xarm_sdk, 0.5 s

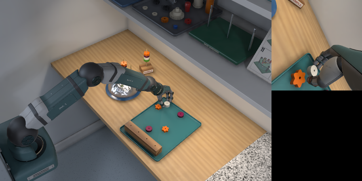R 788 9 28, 9 -24 -97, 95 32 1, 34, tips 15 22 124, 21 72 126, 4 71 126. Camera -37 -920 1316, 40 59 -70, 82 -57 -1
arm.set_servo_cartesian([788.1, 8.6, 27.6, 179.2, 14.7, 108.7])
arm.set_gripper_position(305)
arm.move_thumb(15.0, 22.1, 124.4)
arm.move_index(21.2, 71.6, 125.6)
arm.move_middle(4.1, 71.5, 125.7)

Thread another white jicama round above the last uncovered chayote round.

arm.set_servo_cartesian([786.0, 7.3, 20.9, 179.2, 14.6, 108.7])
arm.set_gripper_position(306)
arm.move_thumb(14.9, 22.2, 124.4)
arm.move_index(21.2, 72.1, 125.7)
arm.move_middle(4.2, 72.2, 125.7)
